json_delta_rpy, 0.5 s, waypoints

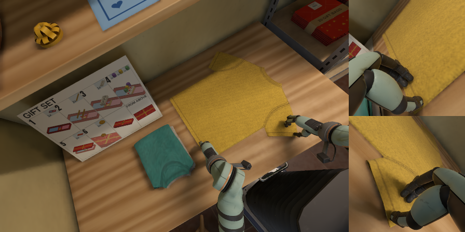R 348 -125 14, 3 0 -100, 99 -17 3, 27, tips 14 20 104, 18 60 105, 3 60 105. L 486 173 13, 4 0 -100, -99 16 -4, 28, tips 12 -19 104, 18 -60 105, 4 -59 105. Base. Camera 436 245 655, 38 -9 -92, -61 -77 -17

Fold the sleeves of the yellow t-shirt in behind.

{"right": {"position": {"x": 3.5, "y": -0.6, "z": -2.1}, "grip": 0.21, "thumb": {"thumb_x": -1.3, "thumb_y": 4.4, "thumb_z": 0.2}, "index": {"index_x": 0.0, "index_y": -7.2, "index_z": 0.0}, "middle": {"middle_x": 0.0, "middle_y": -5.0, "middle_z": 0.0}}, "left": {"position": {"x": 3.3, "y": -0.6, "z": -2.1}, "rotation": {"roll": 0.0, "pitch": -0.1, "yaw": 0.0}, "grip": 0.21, "thumb": {"thumb_x": 0.2, "thumb_y": -6.0, "thumb_z": 0.7}, "index": {"index_x": 0.0, "index_y": 4.0, "index_z": 0.0}, "middle": {"middle_x": 0.0, "middle_y": 6.6, "middle_z": 0.6}}}
